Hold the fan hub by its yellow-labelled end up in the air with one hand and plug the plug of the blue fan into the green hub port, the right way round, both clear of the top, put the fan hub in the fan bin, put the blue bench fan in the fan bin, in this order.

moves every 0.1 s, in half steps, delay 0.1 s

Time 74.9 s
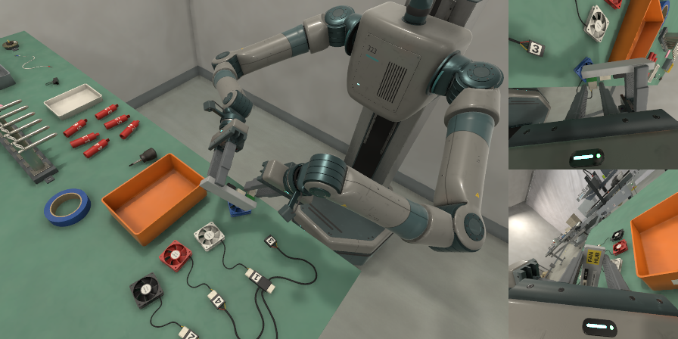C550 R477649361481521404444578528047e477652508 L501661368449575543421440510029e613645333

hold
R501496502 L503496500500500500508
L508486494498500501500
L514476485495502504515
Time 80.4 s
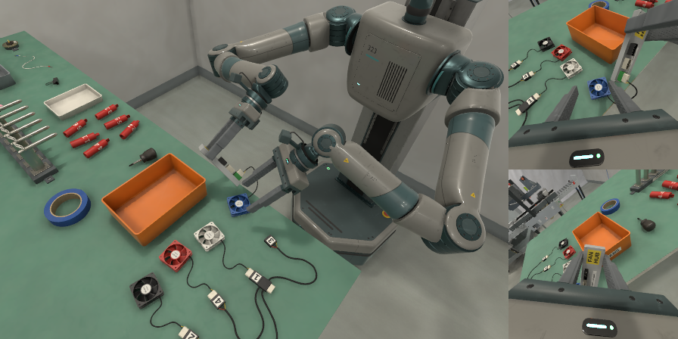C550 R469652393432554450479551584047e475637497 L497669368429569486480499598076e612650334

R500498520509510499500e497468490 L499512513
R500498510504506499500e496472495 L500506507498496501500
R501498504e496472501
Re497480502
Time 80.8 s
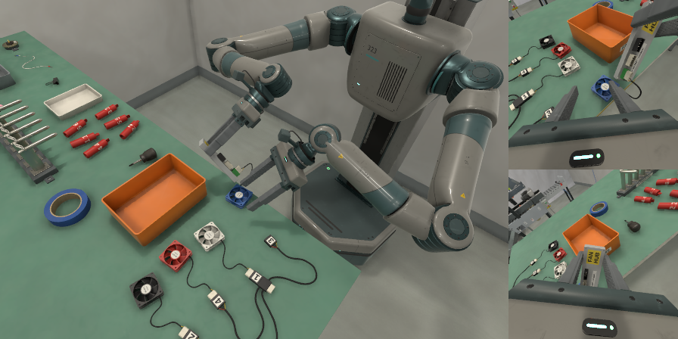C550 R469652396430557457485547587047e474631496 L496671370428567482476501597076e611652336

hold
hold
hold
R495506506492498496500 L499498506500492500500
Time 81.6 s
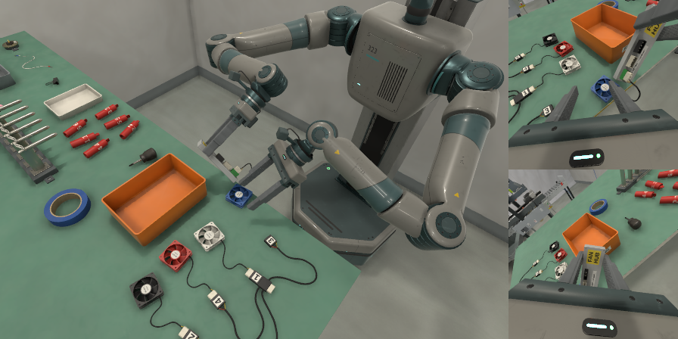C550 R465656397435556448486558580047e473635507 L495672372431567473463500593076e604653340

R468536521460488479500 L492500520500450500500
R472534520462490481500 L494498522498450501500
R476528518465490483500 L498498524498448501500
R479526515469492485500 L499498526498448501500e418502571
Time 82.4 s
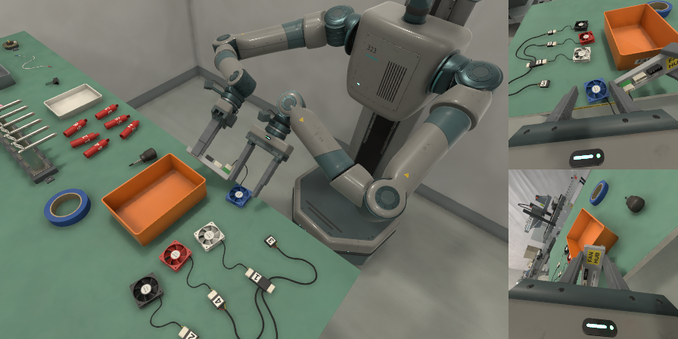C550 R457665402451545426493583555047e477648536 L494673379454567442422500563076e579652360

R495506504489498495500 L503498510498478501500e463420507
R498502501 L505498506500486500500e478448504
Le490470500
R502498499
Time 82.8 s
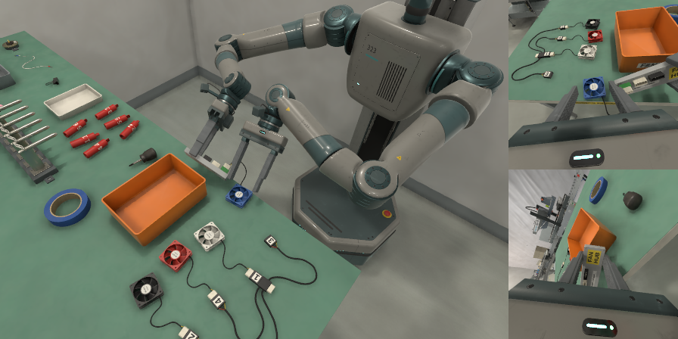C550 R456667403453542422494586550047e478650538 L494672381462566436414500552076e574641361

L503498500e498482497
Le499484496
hold
hold
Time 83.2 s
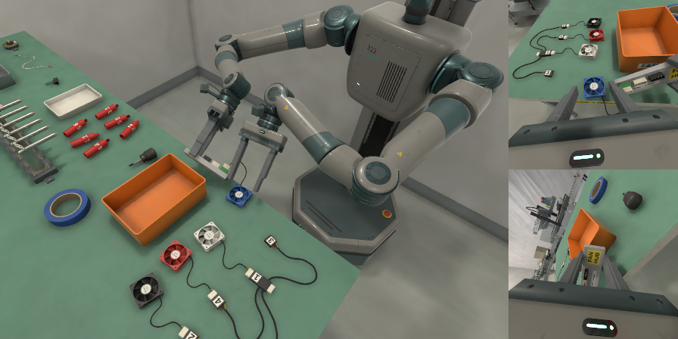C550 R456667403453542422494586550047e478650538 L494672381462567436414500551076e573639360

hold
L502504499e500500500
L499512496501500502497e502494496
L499522491e504492492
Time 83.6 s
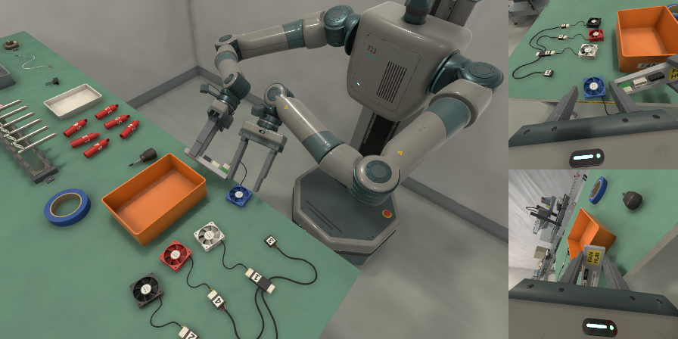C550 R456667403453542422494586550047e478650538 L493673381462567436414500551073e574638360

L497528490501502502500e506492491
L497528490e507502493
L499524491e509504491
L498518494
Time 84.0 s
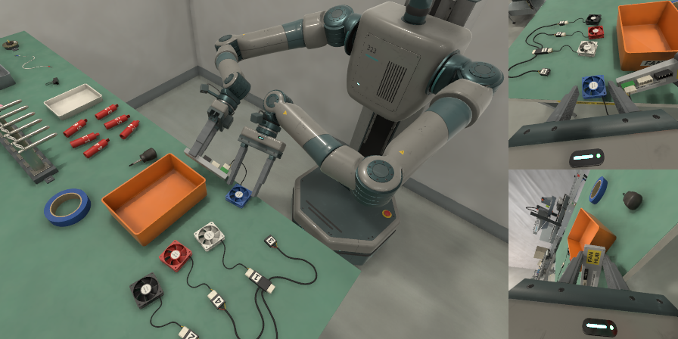C550 R456667402453542422494586550047e478650538 L493678379461567437415499552073e575638358

L499512496500502500500
L500506497
hold
hold
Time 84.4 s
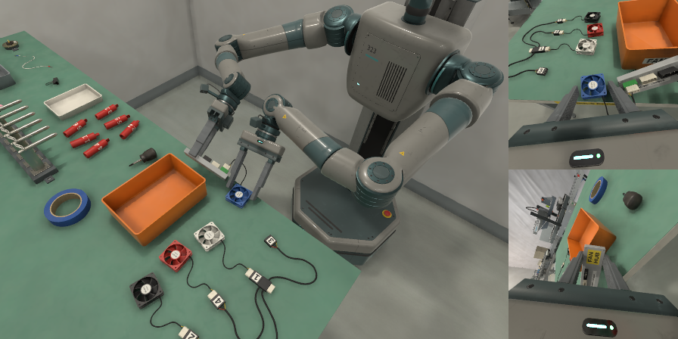C550 R456667403453542422494586550047e478650538 L492680379461567437415500553073e575638358

L503498500500500500460
L503498500500500500460
L503498500500500500460
L503498500500500500490
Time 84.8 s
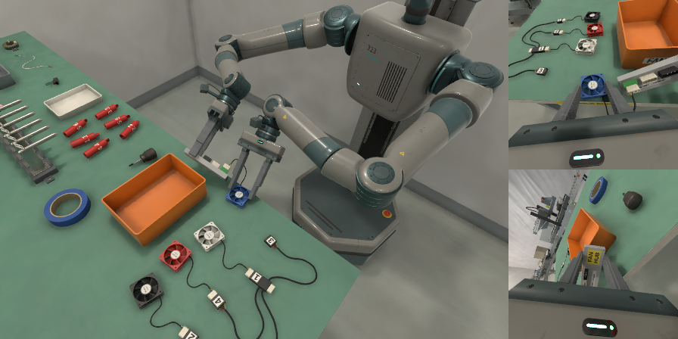C550 R456667403453542422494586550047e478650538 L492680379461567437415500553059e575638358

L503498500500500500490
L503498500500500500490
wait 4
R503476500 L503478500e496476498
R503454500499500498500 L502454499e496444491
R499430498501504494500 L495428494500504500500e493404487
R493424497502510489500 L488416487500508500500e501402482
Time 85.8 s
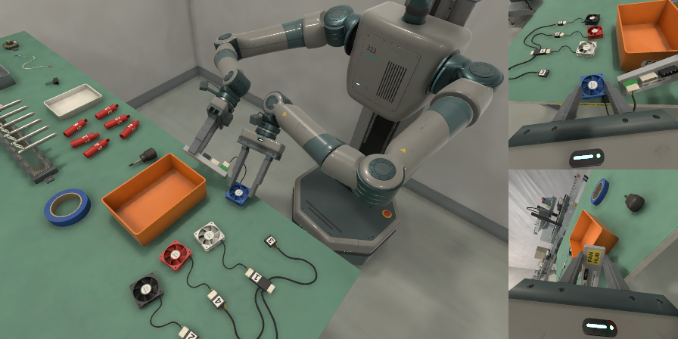C550 R456660403453543423496586550047e477647538 L492673379460567437416500554059e574631357

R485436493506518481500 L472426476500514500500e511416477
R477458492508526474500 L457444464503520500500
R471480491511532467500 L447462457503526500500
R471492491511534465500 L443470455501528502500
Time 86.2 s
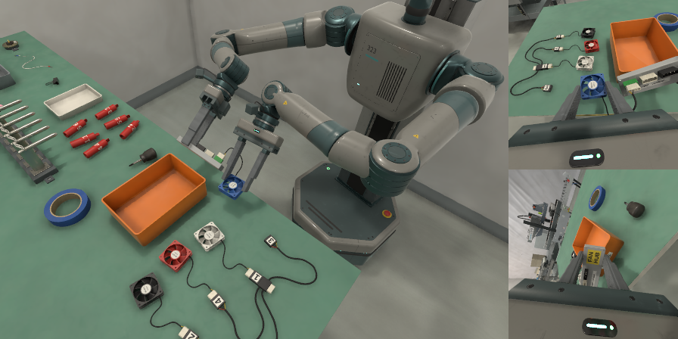C550 R451654401450554432516583554047e474641529 L484664373454568443422500563059e576620354

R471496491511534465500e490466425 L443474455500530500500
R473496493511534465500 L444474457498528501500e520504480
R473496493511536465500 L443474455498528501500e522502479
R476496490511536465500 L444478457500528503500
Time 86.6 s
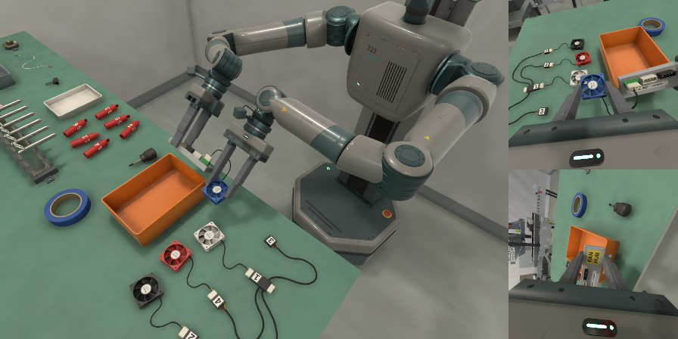C550 R447654400450566444540575553047e472635518 L476661367447568449431500573059e580618350

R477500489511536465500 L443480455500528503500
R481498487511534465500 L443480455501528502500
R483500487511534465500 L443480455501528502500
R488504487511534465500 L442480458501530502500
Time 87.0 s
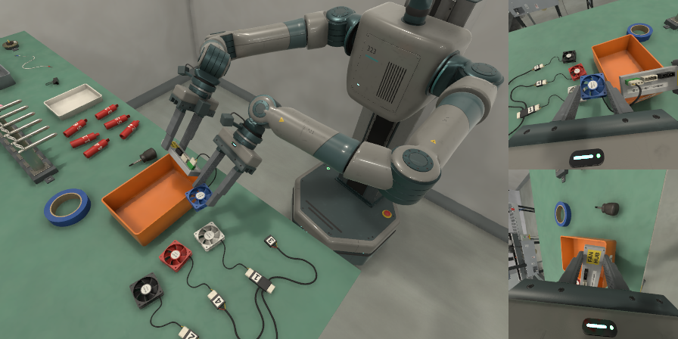C550 R442655398457581461566558547047e473631505 L465658359438568460445500584059e582618348

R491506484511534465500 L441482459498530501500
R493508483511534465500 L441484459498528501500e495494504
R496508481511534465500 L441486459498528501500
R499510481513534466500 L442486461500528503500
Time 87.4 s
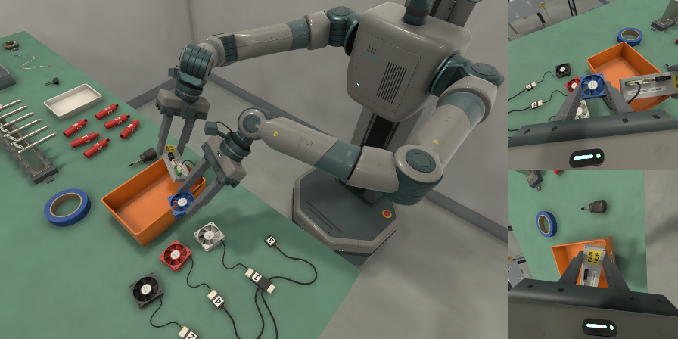C550 R441656395467590473583542537047e475627492 L456656352433568469458500591059e582617348

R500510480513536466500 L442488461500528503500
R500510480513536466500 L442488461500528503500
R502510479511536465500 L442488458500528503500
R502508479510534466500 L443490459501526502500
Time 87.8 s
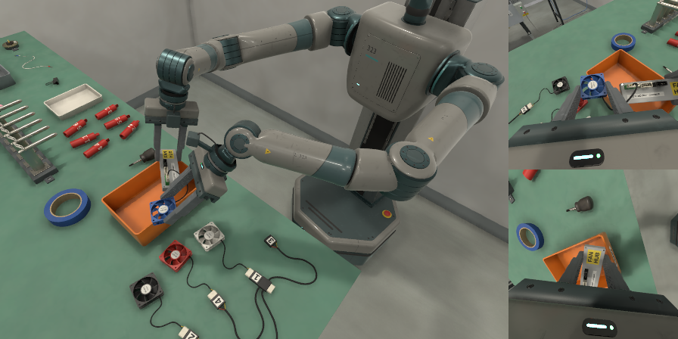C550 R440658392482597485595521522047e479621478 L446654346429567480473500596059e579617351

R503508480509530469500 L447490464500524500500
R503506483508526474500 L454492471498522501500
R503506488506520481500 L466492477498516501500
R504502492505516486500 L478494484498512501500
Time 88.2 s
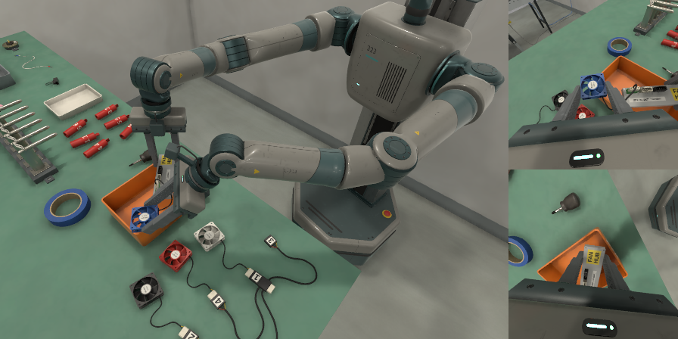C550 R440661388498600492600503506047e486615464 L437653339427568491487499599059e571617359

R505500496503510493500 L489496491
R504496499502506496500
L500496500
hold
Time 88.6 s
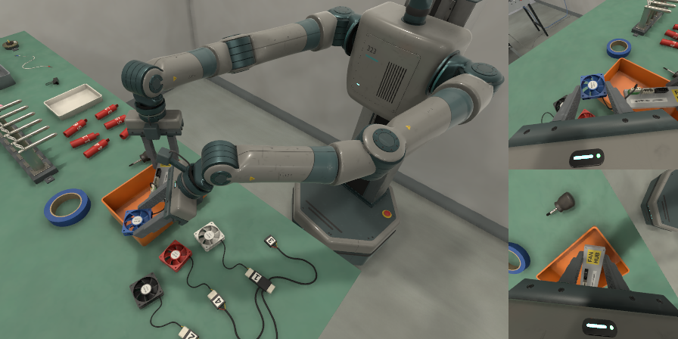C550 R440661388500600494600500502047e489612460 L435653338427567492489500599059e568616363

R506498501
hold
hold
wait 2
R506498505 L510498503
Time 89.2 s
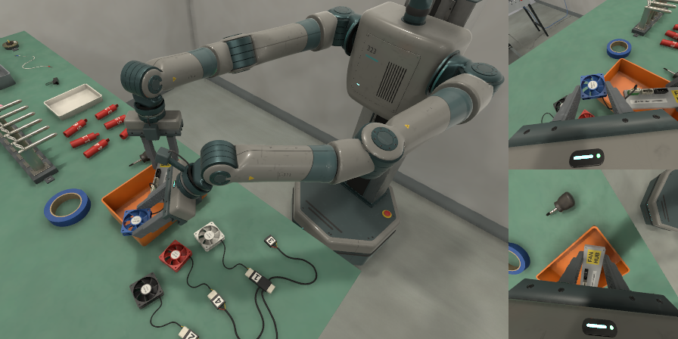C550 R440661388500600494600500502047e490612459 L435653338427567492489500599059e568616364

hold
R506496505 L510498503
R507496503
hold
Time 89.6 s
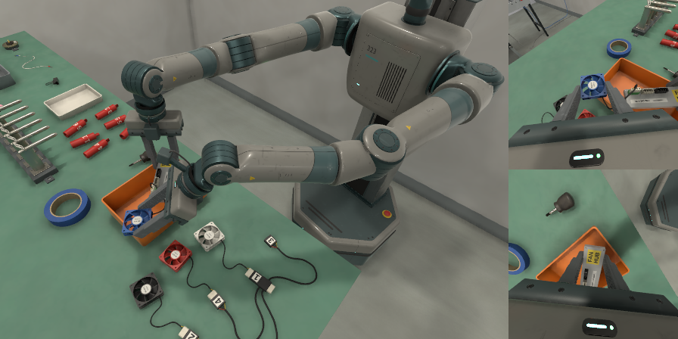C550 R440661388500600494600500502047e489612460 L436653338427567492489500599059e569616363

hold
R505514504
R505532504
R505556504
R505568504
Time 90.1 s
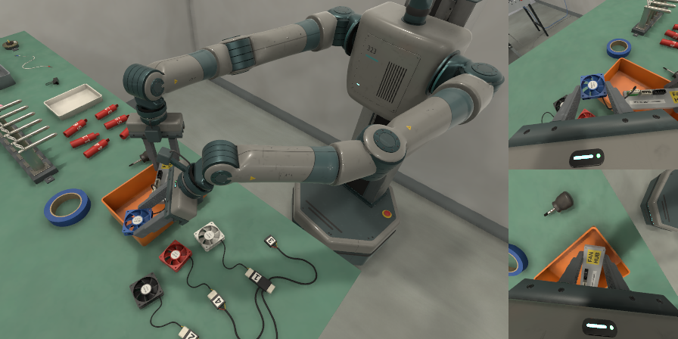C550 R441665388500600494600500502047e488615461 L436653338427567492489500599059e569617363

R505570504
R504564502
R506552501
R504542502
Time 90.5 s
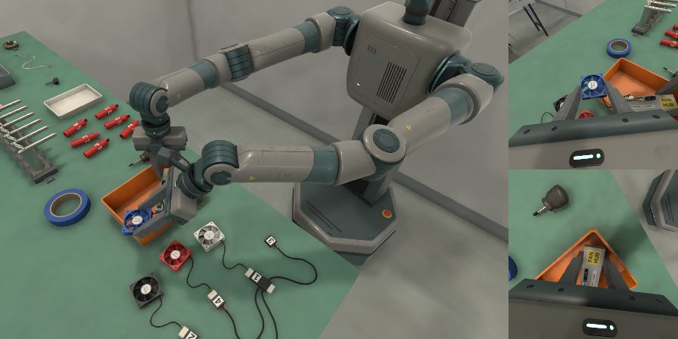C550 R441676388500600494600500502047e487622463 L436653338427567492489500599059e569617363

R504528502
R504518502
R504506502
hold
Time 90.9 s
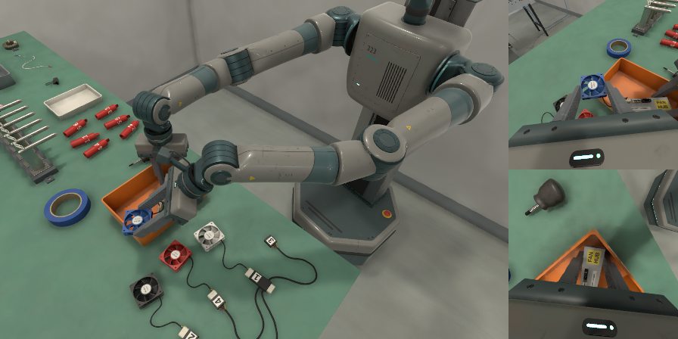C550 R441680388500600493600500502047e487625464 L436653338427567492489500599059e569617363

hold
hold
R505500504503500500510
R505500504503500500507
hold
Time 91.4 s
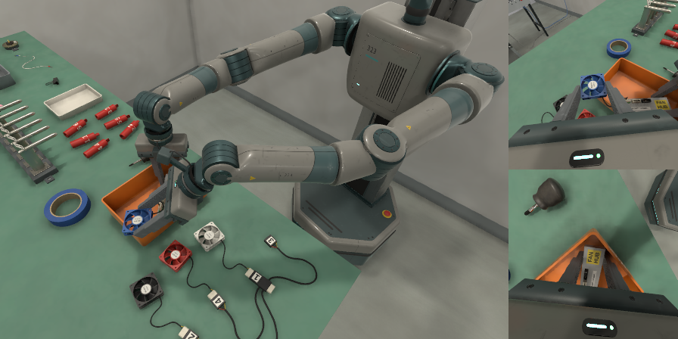C550 R441681388500600493600500502054e487625464 L436653338427567492489500599059e569617363

R504498502500500500500
R504484502
R504464502
R504434502
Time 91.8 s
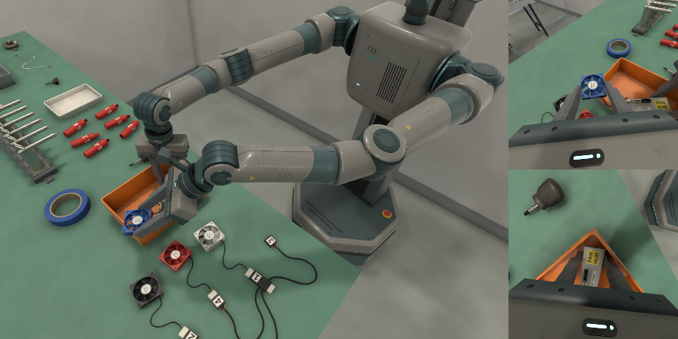C550 R441680388500600494600500502054e487624464 L436653338427567492489500599059e569617363

R504408502
R501394512 L503498510
R494394526 L498502521
R484410553 L489510543
